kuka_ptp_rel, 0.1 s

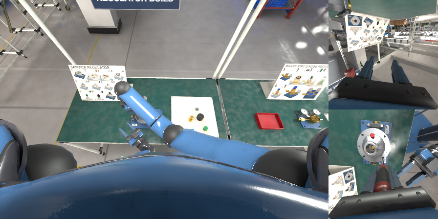R joints -49 34 71 0 -105 -55, 437 201 240, 0 0 -100, -97 -26 0, 30. L joints -46 -20 83 -89 -96 105, 346 258 176, 65 76 3, -75 63 22, 49. Torso joints 845. Base. Camera 93 1 942, 45 1 -89, 2 -100 0

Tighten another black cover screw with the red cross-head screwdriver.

R: PTP_REL {A1 0.11, A2 -0.04, A3 0.06, A4 0.17, A5 -0.14, A6 -11.97}
R: GRIP(0.8)
